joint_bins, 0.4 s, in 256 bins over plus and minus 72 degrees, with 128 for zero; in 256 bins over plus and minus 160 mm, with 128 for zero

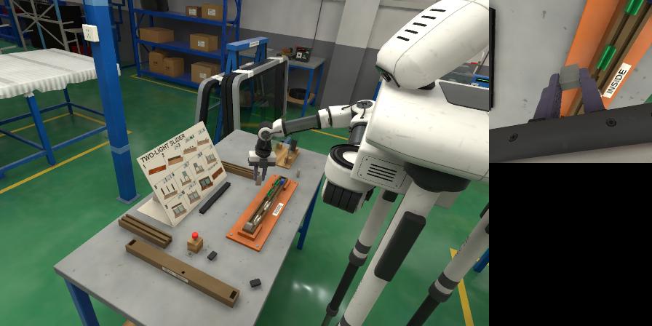R joints 93 108 -105 118 -81 68 77, 584 -261 120, 1 0 -100, -84 -55 -1, 24. Torso joints 688. Base. Camera 249 678 804, 34 -78 -53, -89 -45 9

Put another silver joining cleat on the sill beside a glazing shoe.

141 127 126 114 132 130 131 0 126 128 128 128
